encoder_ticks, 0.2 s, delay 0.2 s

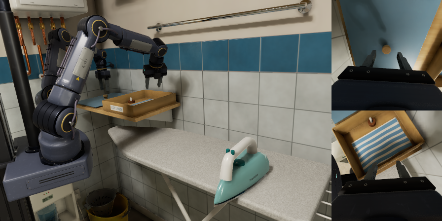R joints -38 43 -29 72 -147 -66 100, 546 46 1149, 6 54 -84, 99 -11 0, 54. L joints 21 20 -20 78 -9 70 -18, 406 527 1091, 0 0 -100, 33 -94 0, 61. Torso joints 587. Base. Camera 43 -1079 1354, 43 86 -27, 88 -47 -8
1617,2533,1721,2864,380,1300,3181,54,2290,2276,1824,2938,1944,2844,1847,61,587,0,0,2048

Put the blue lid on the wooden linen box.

1620,2508,1647,2860,371,1256,3178,54,2290,2277,1824,2938,1945,2844,1847,61,587,0,0,2048
